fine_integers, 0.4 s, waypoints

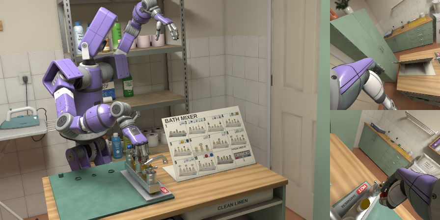R 592 -340 166, 0 0 -100, 94 -34 0, 13, tips 15 33 124, 24 60 125, 6 61 125, -10 43 56. L 348 279 616, 0 0 -100, -100 0 0, 96, tips 15 12 123, 21 -106 124, 4 -106 125, -13 -107 122. Base. Camera 1436 -1414 704, -54 81 -24, 84 54 -7
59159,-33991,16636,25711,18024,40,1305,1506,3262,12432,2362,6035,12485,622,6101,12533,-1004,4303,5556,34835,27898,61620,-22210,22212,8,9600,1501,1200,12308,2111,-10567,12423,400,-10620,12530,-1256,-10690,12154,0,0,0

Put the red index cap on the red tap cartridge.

62647,-34006,17401,27770,14589,-51,0,1526,4360,12130,2280,5585,12374,607,5511,12318,-1002,4307,5549,34843,27918,61611,-22215,22221,0,9600,1500,1199,12308,2112,-10565,12424,401,-10619,12530,-1256,-10691,12154,5,18,2
